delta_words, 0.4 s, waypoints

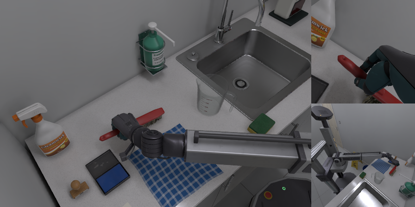R -173 847 519, -35 89 29, -53 -44 73, 16, tips 17 28 122, 20 59 122, 8 58 122, -8 28 67, -17 30 58. Camera 923, -3 80 61, 100 3 0

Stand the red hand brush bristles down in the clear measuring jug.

R right 15 up 56 away 22 tipnear 8 cw 4 tipleft 15 close 15t500533484i501485496m498485492r500500496l500501498
